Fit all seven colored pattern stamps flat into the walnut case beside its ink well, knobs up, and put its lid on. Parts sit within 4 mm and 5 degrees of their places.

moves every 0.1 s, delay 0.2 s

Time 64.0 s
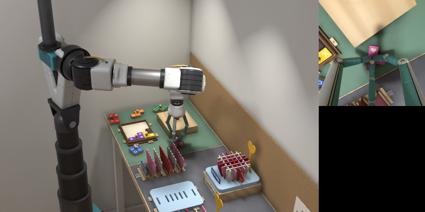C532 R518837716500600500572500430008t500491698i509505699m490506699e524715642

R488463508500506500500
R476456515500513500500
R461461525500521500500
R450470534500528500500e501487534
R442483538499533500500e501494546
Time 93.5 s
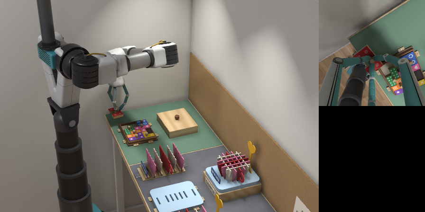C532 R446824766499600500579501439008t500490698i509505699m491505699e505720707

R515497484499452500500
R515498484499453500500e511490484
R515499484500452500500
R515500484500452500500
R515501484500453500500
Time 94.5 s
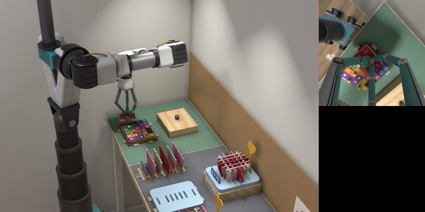C532 R458823754500600500586500550008t500490698i509505699m491505699e513714694

hold
hold
hold
hold
hold
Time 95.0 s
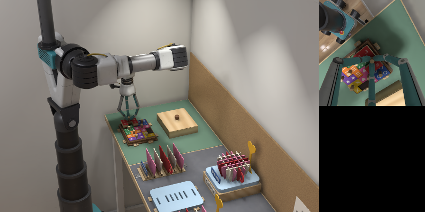C532 R460830752500600500575500566008t500490698i509505699m491505699e513717694

R498501500
R498503500500501500500
R499505500
R499505501
R499506501
R498506500t500508498m513494495
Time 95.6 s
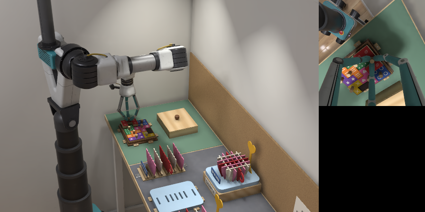C532 R460831752500600500576500565008t500490698i509505699m491505699e513718694

R498506500
R499506500
R499507500
R499506500
R499505500
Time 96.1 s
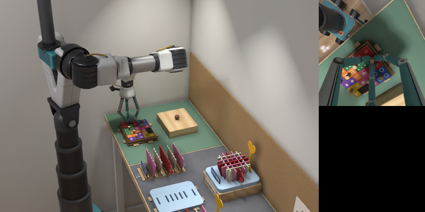C532 R460834752500600500576500565008t500490699i509505699m491505699e513720694

hold
hold
R499500500
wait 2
Rt500504499i493496498m507497498
Rt500499500i499500500m500500501
Ri501500500m499500500
Rt500498500i501501500m499501500
Ri501501500m499501499
hold
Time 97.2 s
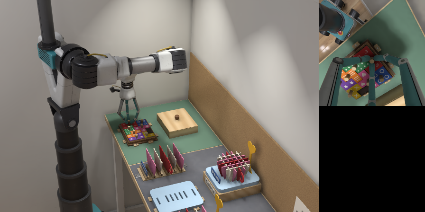C532 R460835752500600500576500565011t500488699i510506699m490506700e512721694

R498494500t500496500i504502500m495502500
R498484500t500495500m495502500
R504471501i504502500
R513461501
R528461502t500495500i505503500m495503500e512472479
R545471502t500494500i506503500m494504500
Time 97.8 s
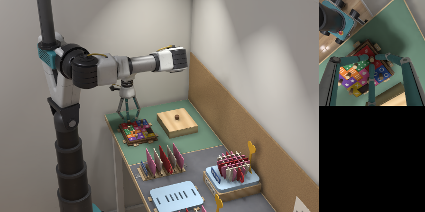C532 R460832752500600500576500565022t500482699i515509699m485509699e513719694

R558482503
R566492503m498501500
R569496504500501500500
R570498503
R569499503
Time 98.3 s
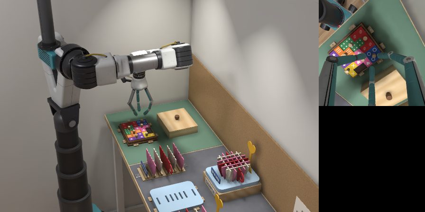C532 R477822753500600500576500565035t500476699i521512699m479512699e518711684

R570499503
R567499503
R564499503
R553500502
R540503502500501499500
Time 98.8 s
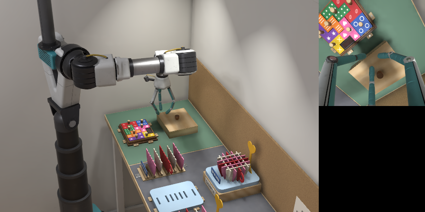C532 R502822754500600500576501565036t500476699i521512699m479512699e521713674

R525504502
R513503501
hold
hold
hold
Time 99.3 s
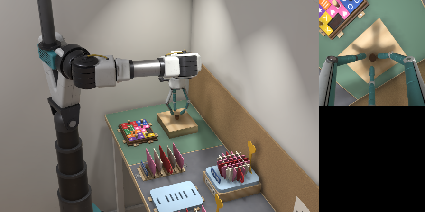C532 R520823755500600500577501564036t500476699i521512699m479512699e521716673

hold
R498507501e499502503
R498514501t500501500i498499500m502499500
R498518501t500504499i494497499m505497499
R498517500t500501500i499499500m501499500
R499512500t500503501i496498501m503498501
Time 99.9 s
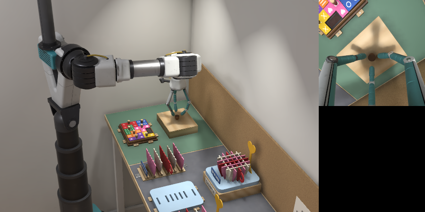C532 R521824755500600500577500564035t500476699i521512699m479512699e521716673

R499507500t500503501i497498501m503499501
Rt500504500i496498500m504498500
Rt500505500i496498500m505497500
Rt500504499i494497498m505497498
Rt500511496i485492494m514492494
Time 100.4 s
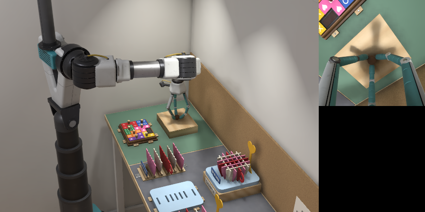C532 R521830755500600500577500564023t500481700i515509700m484509700e520719674

Rt500517493i477487490m522487490
Rt500518493i476486489m523487490
R498496500m523487490
R498487500t500516494
R496475500
R490461498
R480451494
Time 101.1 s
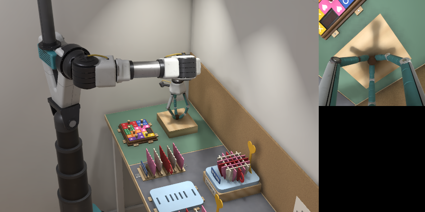C532 R521829755500600500577500564017t500485698i513508699m487508699e520718674

R465452489
R451458484
R439471480e502478489
R433482478499501501500e501483493
R429491477e499488501
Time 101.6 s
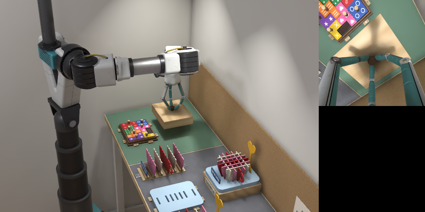C532 R515815753500600500577500564017t500485698i513508699m487508699e522709670

R428496477
R428498477500501500500
R431501478500501500500
R445514482
R462529488
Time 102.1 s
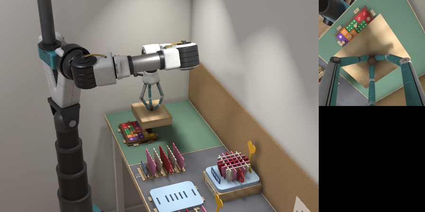C532 R486810744500600500577500563017t500485698i513508699m487508699e522703670

R479536493
R489534497
R495523499
hold
R498504500
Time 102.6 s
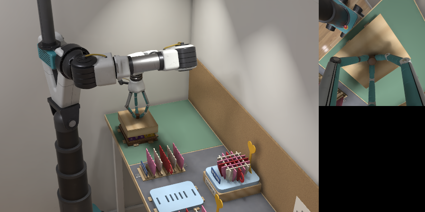C532 R471819739500600500578500563017t500485698i513508699m487508699e520709676

Rt500515495i476485489m524488490
hold
hold
R499499500e499497501
R499501500500501499500
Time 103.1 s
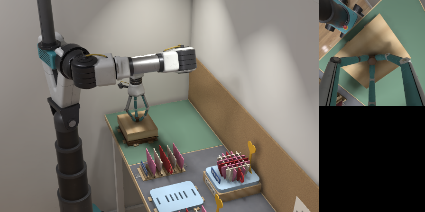C532 R471823739500600500578500563017t500485698i513508699m487508699e520711676

R499503501501501499500
R499505500
R499506500501500499500
R499506500
R499506500
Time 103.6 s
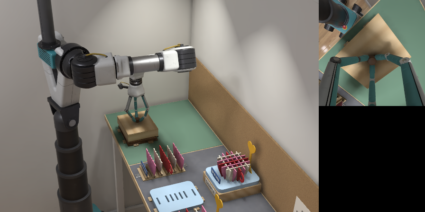C532 R471824739501600500578499562017t500485698i513507699m487508699e520711677

R499506501i475487489m523486490
R499507500
R498507500
R498507500
hold
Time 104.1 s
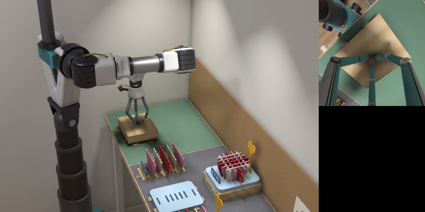C532 R472827739501600501578498562017t500485698i513508699m487508699e520712678

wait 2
Rt500511497i481489493m518490493
Rt500504499i494496498m506497498
Rt500499500i501500500m499500500
Rt500499500i501501500m499501500
Rt500498500i501501500m499501500
hold
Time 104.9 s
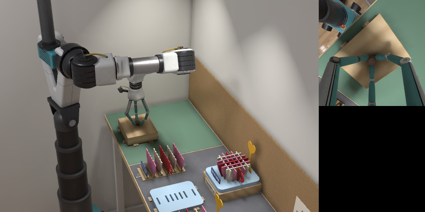C532 R471828739501600501578498562021t500483698i514508699m485509699e520714678

R499498500t500498500i501501500m499501500
R499490500t500492500i508504500m493504500
R499479500t500491501i509505500m491505500
R498465497t500493501
R497455492t500496501
R497447485499500500500t500498500
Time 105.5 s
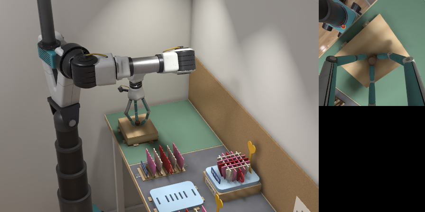C532 R472826739501600501578498562037t500475699i522513699m479513699e520713677

R497444478i501500500
R496446474499500501500
R496452472e503470466
R496461475499500501500
R497470480
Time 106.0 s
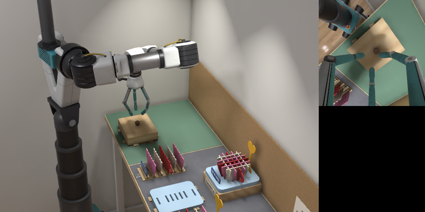C532 R471808733501600501578499562044t500471699i525514700m476515699e522701669

R497481487
hold
hold
R498498500
hold
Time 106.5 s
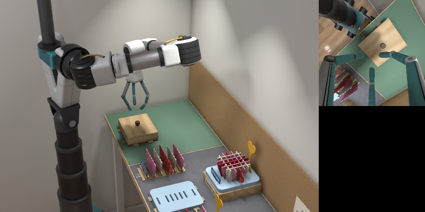C532 R470796726500600500578500562045t500471699i525514700m476515699e522694661

hold
hold
hold
hold
hold
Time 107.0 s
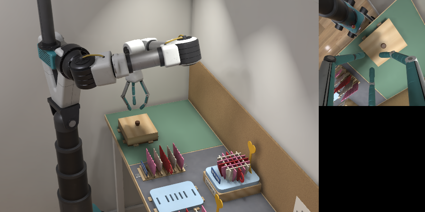C532 R470796726500600500578500562045t500471699i525514700m476515699e522694661

hold
hold
hold
hold
hold
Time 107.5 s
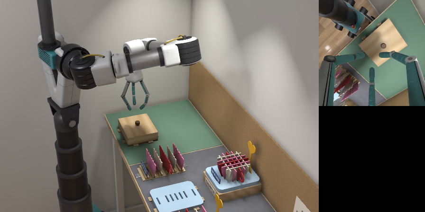C532 R470796726500600500578500562045t500471699i525514700m476515699e522694661

done
